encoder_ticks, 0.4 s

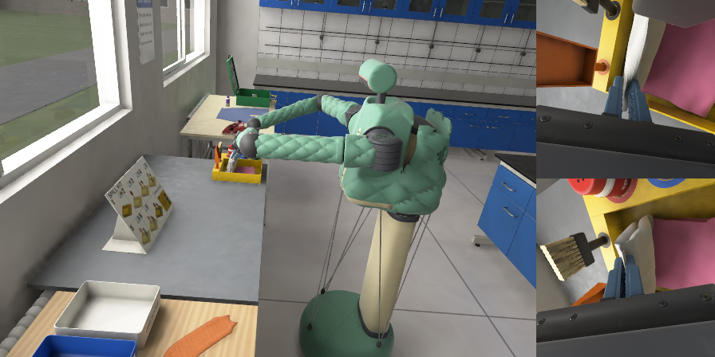R joints 73 80 -88 113 56 -57 -45, 731 -557 143, 49 -9 -86, -87 0 -50, 3. L joints 85 -10 -103 80 53 -62 9, 732 -449 143, 48 -31 -82, -87 -1 -50, 9. Torso joints 755. Base. Camera 544 1641 978, -1 -91 -42, -100 -2 8
2877,2960,1045,3333,2684,1398,1537,3,3015,1931,881,2955,2655,1345,2145,9,755,0,0,2048

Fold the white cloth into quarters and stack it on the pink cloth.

2815,3008,1024,3391,2543,1489,1646,0,2997,1918,830,3010,2539,1318,2251,6,754,0,0,2048
